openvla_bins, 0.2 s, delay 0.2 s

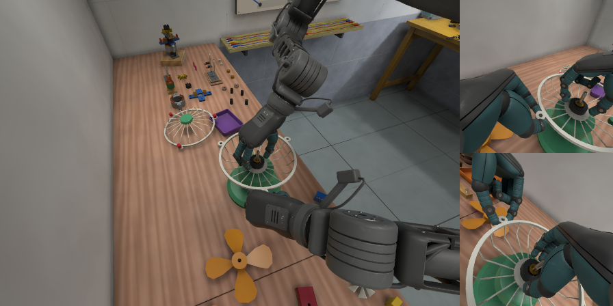R 69 15 542, 3 65 76, -88 38 -29, 45, tips 15 17 125, 24 76 125, 6 77 126, -10 40 66. L 74 90 464, 9 1 100, 99 8 -9, 4, tips 16 -32 124, 16 -59 125, 7 -44 63, -10 -43 56. Base. Camera 560, -1 -64 -76

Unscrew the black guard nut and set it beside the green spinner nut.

128 128 128 129 145 150 119 128 128 128 128 128 128 128 128 128 128 128 128 128 128 128 128 128 128 0 128 128 128 128 128 128 128 128 128 128 128 128 128 128 128
